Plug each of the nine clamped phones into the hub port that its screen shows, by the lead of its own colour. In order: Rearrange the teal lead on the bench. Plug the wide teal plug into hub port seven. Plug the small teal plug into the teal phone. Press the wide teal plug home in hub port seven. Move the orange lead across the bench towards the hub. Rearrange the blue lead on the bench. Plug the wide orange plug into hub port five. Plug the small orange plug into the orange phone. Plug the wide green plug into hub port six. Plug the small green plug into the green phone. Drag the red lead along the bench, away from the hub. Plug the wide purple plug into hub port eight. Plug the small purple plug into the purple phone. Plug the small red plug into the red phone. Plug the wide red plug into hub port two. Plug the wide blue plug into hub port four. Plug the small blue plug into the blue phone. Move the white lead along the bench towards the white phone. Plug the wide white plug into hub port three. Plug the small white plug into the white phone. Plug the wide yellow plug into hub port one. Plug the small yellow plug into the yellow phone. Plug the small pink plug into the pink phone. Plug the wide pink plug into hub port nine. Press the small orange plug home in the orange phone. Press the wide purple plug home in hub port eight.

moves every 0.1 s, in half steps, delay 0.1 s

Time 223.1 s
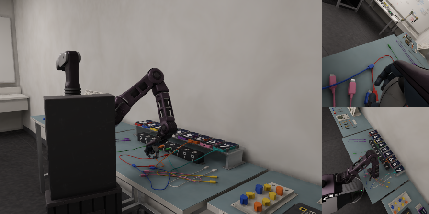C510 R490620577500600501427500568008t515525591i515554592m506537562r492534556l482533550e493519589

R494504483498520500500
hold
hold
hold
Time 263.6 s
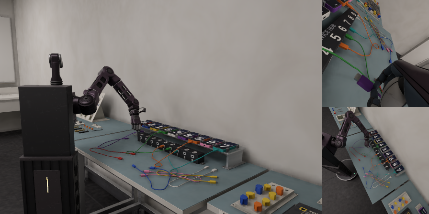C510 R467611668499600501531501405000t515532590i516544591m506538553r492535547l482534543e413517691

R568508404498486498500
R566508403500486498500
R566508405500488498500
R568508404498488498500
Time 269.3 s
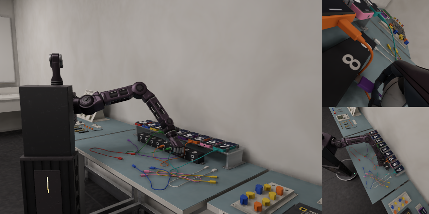C510 R526630617500600500561500420000t513532590i516544592m506538553r492535547l482534543e466539653

hold
hold
hold
R500498502500506500500
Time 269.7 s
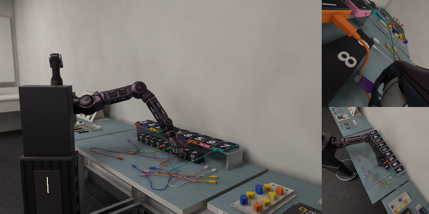C510 R525630616500600499560500420000t513532590i516544592m506538553r492535547l482534543e466539653

R501498504500510500500
R501498504500510500500
R503498504500508500500
R503498504
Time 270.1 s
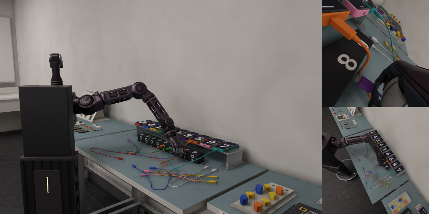C510 R526630617500600500555500416000t513532590i516544592m506538553r492535547l482534543e466540653

R502498502
R501498504
R503498504
R503500504
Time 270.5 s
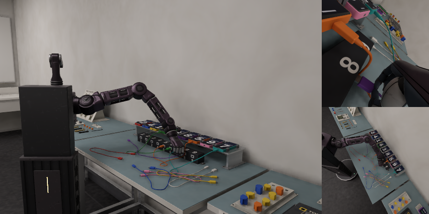C510 R527630618500600500554500416000t513532590i516544592m506538553r492535547l482534543e466540653

R503500506
R505498507
R507498507
R505500507
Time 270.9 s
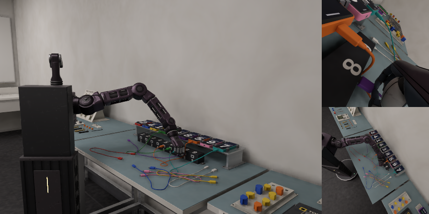C510 R528630618499600500554500416000t512532590i516545592m506538553r492535547l482534543e467541652

hold
hold
hold
R505498509
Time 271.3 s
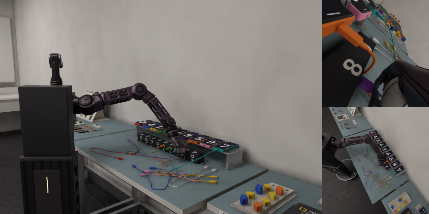C510 R528630618499600500554500416000t512533590i516545592m506538553r492535547l482534543e467541652

R505498511
R507498511
R508498513
hold
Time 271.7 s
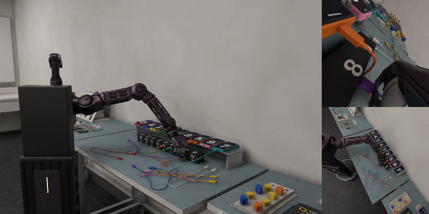C510 R528631618499600499554500416000t512533590i516545592m506538553r492535547l482534543e467542652

hold
R506498513
R510498515
R512498518
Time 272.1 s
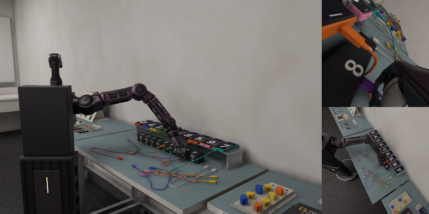C510 R529631619499600499554500416000t512533590i516545592m506538553r492535547l482534543e467542652

R514496520
hold
R510498517
hold
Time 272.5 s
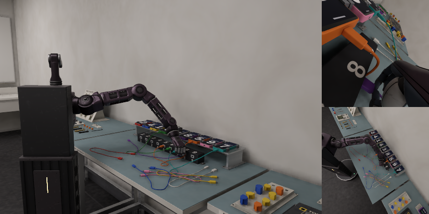C510 R529631619499600499554500416000t511533590i516545592m506538553r492535547l482534543e467543652

hold
R503496508t505514492r499501499l500501500
R498496502t504509495i502490493m500500502r499500501l500500501
R498496502t503500499i500501498m500500504r500499505l500499502
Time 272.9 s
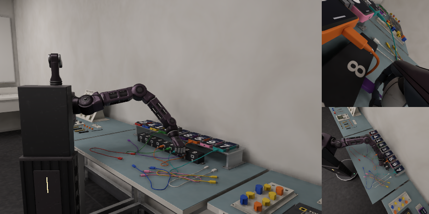C510 R529631619499600500554500416000t512532590i516545592m506537553r491536547l482535543e467542652

R500490504t502493501i499509500m500499508l501498505
R501456504t502492501i498510500r500499506l500499504
R497420506500498500500t502491501i498509500m500499504r500499504
R482400518500492500500t502495500i500504500m500500502l500500501
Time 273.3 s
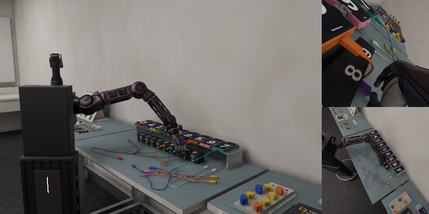C510 R529622620499600500555500416008t514525591i515554592m506536561r492534554l482533548e465535653

R463400536500484500500t500499500i500501500l500500501
R438436561498472500500t500501500i500499500r500500501l501500501
R419476585500462500500l501500501
R409496598500456500500i500499500l500500501
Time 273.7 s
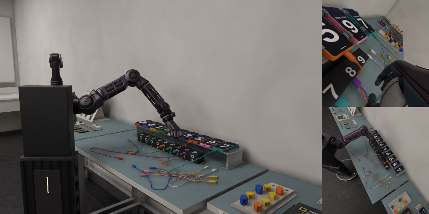C510 R517609632500600500570500429009t515524591i514555592m506536562r492534555l482533549e453519662

R409500600500456500500l500500501
R407500599500454502500
R407500599500454502500
R407500597502456502500
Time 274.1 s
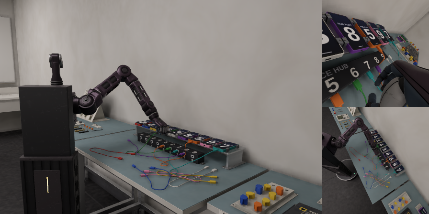C510 R498608653500600499590499456008t515524591i515555592m506536562r492534556l482533550e435514678

R409500598502456502500
R409500598502456500500
R409500598502456500500
R409502598502456502500e412496523
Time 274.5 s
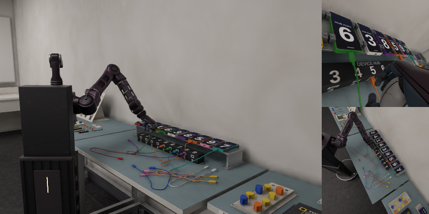C510 R479609674501600500599499487008t515524591i515555592m506536562r492534556l482533550e414514688

R409506600500454502500e415500518
R414522596500456500500e420518524
R416538592502458500500
R421548585502462502500e442538525
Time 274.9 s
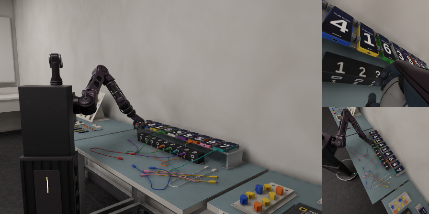C510 R460613694501600499598499519008t515524591i515555592m506536562r492534556l482533550e396518694

R428546578502464502500e462530515
R440538565502470500500e477522509
R454530549502478500500e487516506
R473516527502488500500e496508503
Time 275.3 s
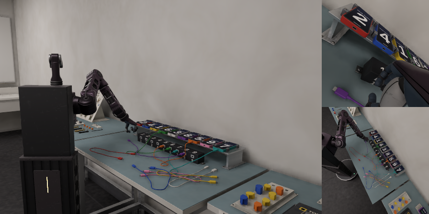C510 R447622708500600500592500540008t515524591i515555592m506536562r492534556l482533550e389524696

Re502502502
hold
hold
R498500498
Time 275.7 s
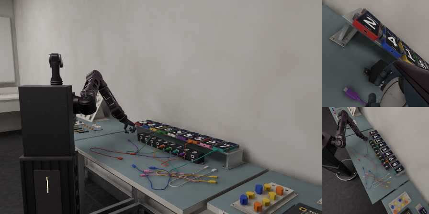C510 R446623710500600500591500542008t515524591i515555592m506536562r492534556l482533550e389524697

hold
R498504498
R498514498500498500500
R500526498e513520510
R500534500e519524512
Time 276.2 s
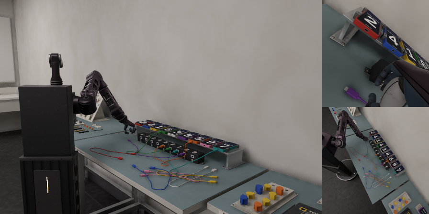C510 R446625709500600500590500543008t515524591i515555592m506536562r492534556l482533550e390527698

R498536500
R498534498
R498532498
R498530500
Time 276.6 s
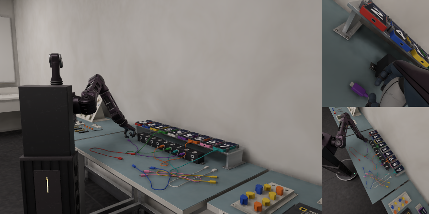C510 R446633709500600500590500543008t515524591i515555592m506536562r492534556l482533550e391534701

R498524500e491530509
R498518498
R498510498
hold
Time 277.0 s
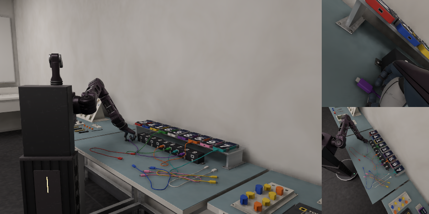C510 R446638710500600500590500543008t515524591i515555592m506536562r492534556l482533550e390539702

hold
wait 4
R499498496
hold
hold
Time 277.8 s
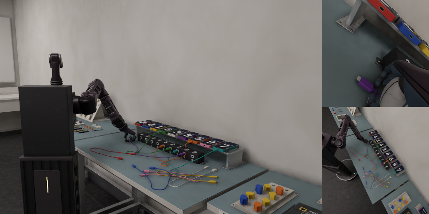C510 R446638709500600500590500543008t515524591i515554592m506536562r492534556l482533550e390539702

hold
R498500500t500504500i501495500
hold
R498498500i501495500
Rt500502500i500495500
